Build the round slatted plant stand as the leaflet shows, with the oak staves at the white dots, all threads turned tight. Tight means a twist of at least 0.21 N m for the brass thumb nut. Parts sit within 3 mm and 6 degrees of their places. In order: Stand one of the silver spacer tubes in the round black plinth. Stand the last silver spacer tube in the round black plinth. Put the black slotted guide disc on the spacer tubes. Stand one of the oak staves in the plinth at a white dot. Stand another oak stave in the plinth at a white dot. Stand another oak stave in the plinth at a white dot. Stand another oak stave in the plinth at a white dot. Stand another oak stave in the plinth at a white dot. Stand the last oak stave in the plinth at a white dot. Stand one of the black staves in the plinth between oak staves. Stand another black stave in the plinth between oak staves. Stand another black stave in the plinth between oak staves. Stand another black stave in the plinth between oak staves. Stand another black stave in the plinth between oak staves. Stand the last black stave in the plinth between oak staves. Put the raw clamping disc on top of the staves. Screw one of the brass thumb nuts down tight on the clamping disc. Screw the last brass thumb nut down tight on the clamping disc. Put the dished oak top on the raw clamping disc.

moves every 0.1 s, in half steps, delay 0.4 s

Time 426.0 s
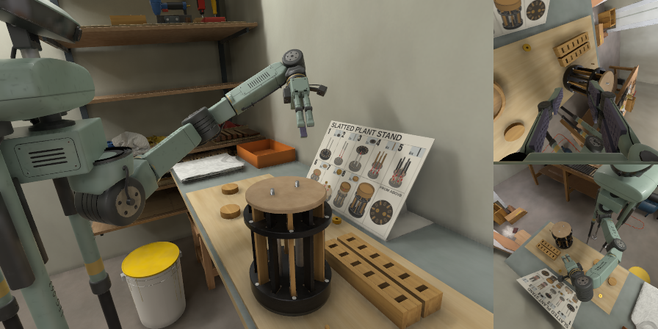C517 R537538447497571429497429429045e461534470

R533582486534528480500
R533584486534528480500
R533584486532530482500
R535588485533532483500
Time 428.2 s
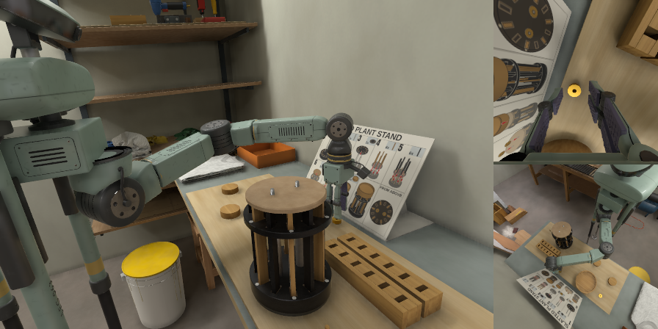C517 R560599437500600500428500431045e474544464

R495530507
R497528503
R499524501
R500514500
hold
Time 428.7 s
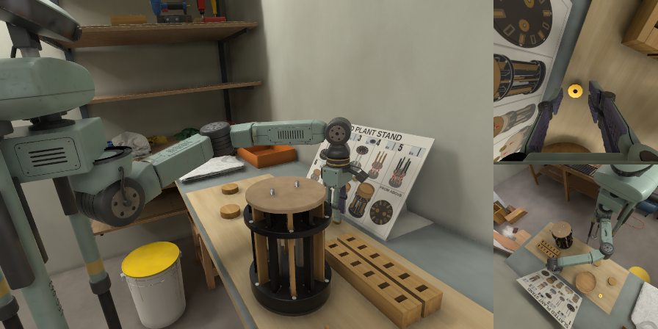C517 R559603439500600500428500431045e473545465

hold
R500500500500500500460
R500500500500500500460
R500500500500500500460
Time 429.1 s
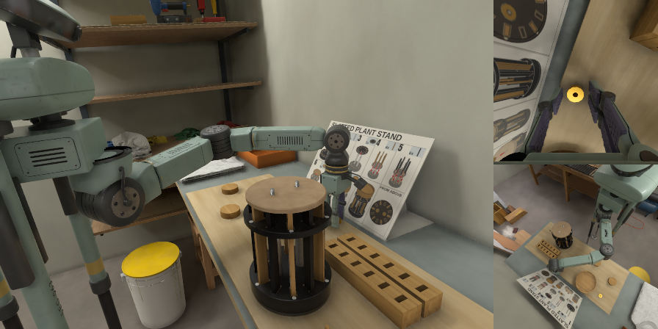C517 R559608439500600500428500431045e472548466

R500500500500500500463
hold
hold
hold
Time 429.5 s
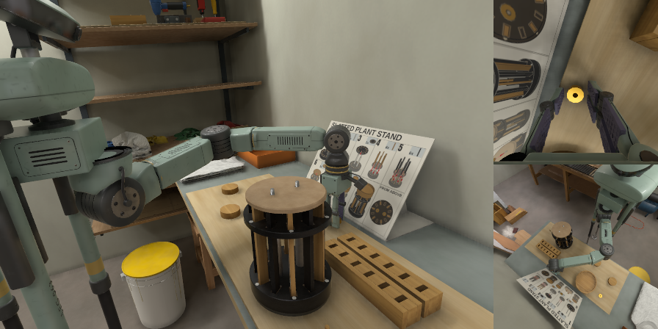C517 R559608439500600500428500431037e472548466

hold
hold
hold
R501478501
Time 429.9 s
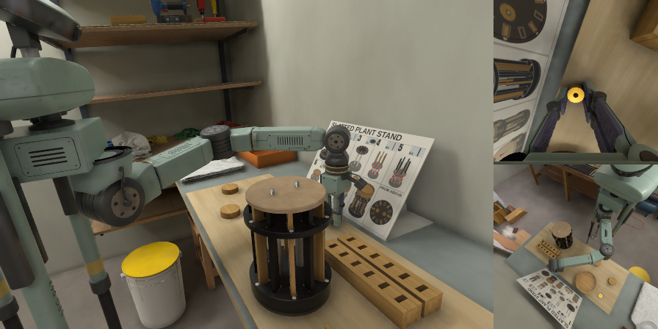C517 R559608439500600500428500431025e472548466

R499454499500498500500
R488428489500488500500
R473414479500474500500
R459408467500458500500
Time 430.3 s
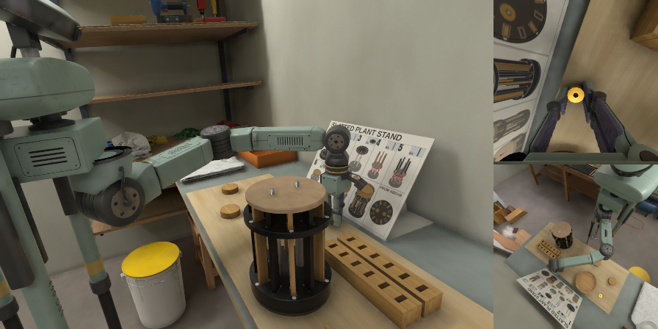C517 R559608439500600500428500431025e472548466

R450410459500448500500
R444412456500442503500
R443410455499440501500
R443412455499442501500
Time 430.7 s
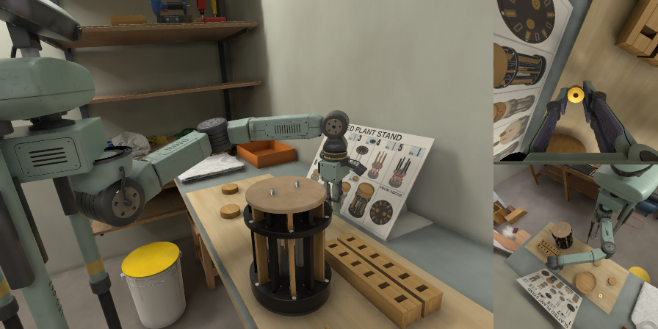C517 R556595437500600500434500425025e470541466

R443412455499442501500
R441412453500442503500e475452490
R443414455500442503500e481464491
R444418451499440501500e481462488
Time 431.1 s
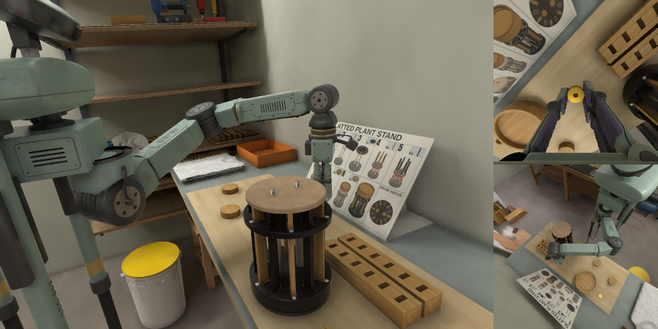C517 R545576428501600500468501405025e464528466

R442424442499438501500e488468487
R441438429499438501500e501478486
R442454418500436503500e511484482
R445472407500436503500e521488478
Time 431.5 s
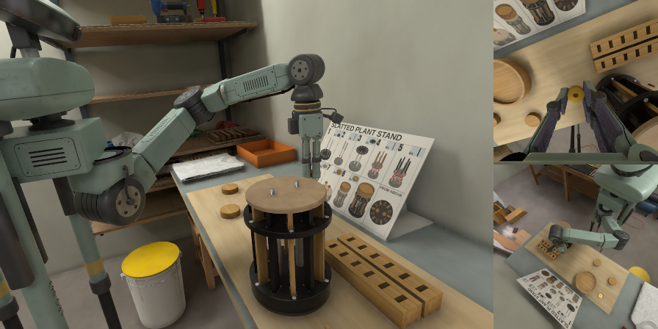C517 R533558419501600501509501400025e458518465

R447484400499438501500e529492476
R450494400499442501500e532492473
R451498398499444501500e541496468
R455500406499448501500e547504465
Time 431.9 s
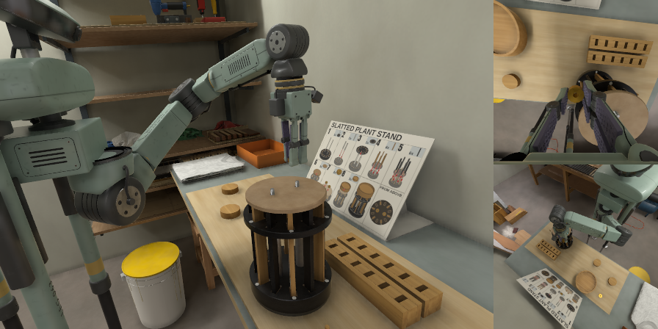C517 R520544402500600501557500418025e458511460

R462502416499454501500e550510466
R472508442499466501500e541516477
R483514467499480501500e525512488
R494512487e509508498
